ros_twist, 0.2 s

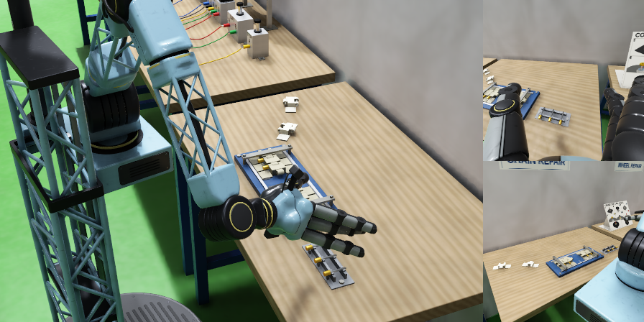R 316 -579 274, 94 10 -32, 6 -99 -14, 152, tips 0 -93 176, 30 122 159, 0 90 178, -30 122 159. Base. Camera -426 -1474 1138, 43 72 -55, 85 -52 -2

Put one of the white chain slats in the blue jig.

twist: {linear: {x: 0.054, y: 0.103, z: -0.027}, angular: {x: -0.01, y: 0.04, z: 0.22}}
gripper: {position: 0.148}
thumb: {thumb_x: 0.000, thumb_y: 0.033, thumb_z: -0.001}
index: {index_x: 0.000, index_y: 0.000, index_z: 0.000}
middle: {middle_x: 0.000, middle_y: -0.035, middle_z: 0.000}
ring: {ring_x: 0.000, ring_y: 0.000, ring_z: 0.000}
cmd_vel: {linear: {x: 0.000, y: 0.000}, angular: {z: 0.00}}
